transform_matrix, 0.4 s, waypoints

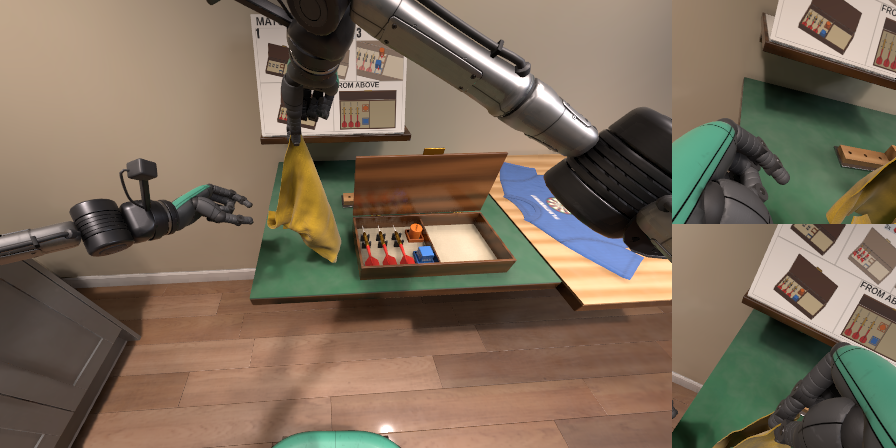R 521 70 336, 1 25 -97, 100 2 2, 0, tips 8 45 124, 17 51 126, 6 45 63, -10 43 56, -22 42 51. L 514 186 176, 21 -80 -56, -97 -26 0, 22, tips 15 -21 125, 15 -73 125, 7 -44 73, -10 -41 66, -22 -40 59. Base. Head 0 39. Camera 126 0 511, 72 -1 -69, -1 -100 0
right matrix: -0.027 1.000 0.010 0.521 0.969 0.023 0.246 0.070 0.246 0.017 -0.969 0.336; gripper: 0.000; thumb: 0.008 0.045 0.124; index: 0.017 0.051 0.126; middle: 0.006 0.045 0.063; ring: -0.010 0.043 0.056; little: -0.022 0.042 0.051
left matrix: 0.147 -0.966 0.213 0.514 -0.538 -0.259 -0.802 0.186 0.830 0.003 -0.558 0.176; gripper: 0.022; thumb: 0.015 -0.021 0.125; index: 0.015 -0.073 0.125; middle: 0.007 -0.044 0.073; ring: -0.010 -0.041 0.066; little: -0.022 -0.040 0.059
base: 0.000 0.000 0.000
head: -0.006 0.674

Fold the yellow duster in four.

right matrix: -0.026 1.000 0.010 0.521 0.969 0.023 0.246 0.070 0.245 0.017 -0.969 0.335; thumb: 0.018 0.068 0.115; index: 0.021 0.027 0.114; middle: 0.006 0.044 0.063; little: -0.021 0.041 0.051
left matrix: 0.137 -0.966 0.220 0.506 -0.512 -0.259 -0.819 0.199 0.848 -0.001 -0.530 0.175; thumb: 0.015 -0.021 0.124; middle: 0.007 -0.044 0.074; little: -0.021 -0.039 0.060
